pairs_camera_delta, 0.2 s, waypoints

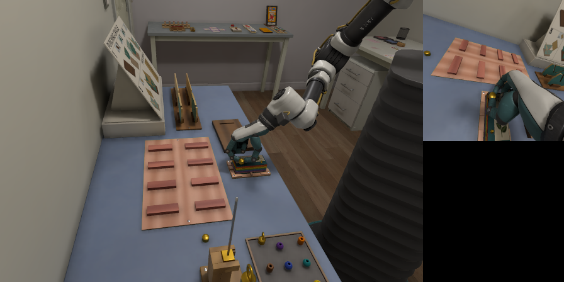R 89 66 804, -10 94 32, -98 -14 10, 4, tips 18 33 106, 18 59 107, 6 44 66, -10 42 59, -21 40 54. Base. Camera 1310, 5 -82 -57

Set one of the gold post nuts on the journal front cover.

position x=+0 y=+2 z=+1 grip=-3 thumb thumb_x=+0 thumb_y=+1 thumb_z=-1 index index_x=+1 index_y=-4 index_z=-2 middle middle_x=+0 middle_y=+0 middle_z=+0 ring ring_x=+0 ring_y=+0 ring_z=+1 little little_x=+0 little_y=+0 little_z=+0 | base forward=+0 left=+0 turn_left=+0.0
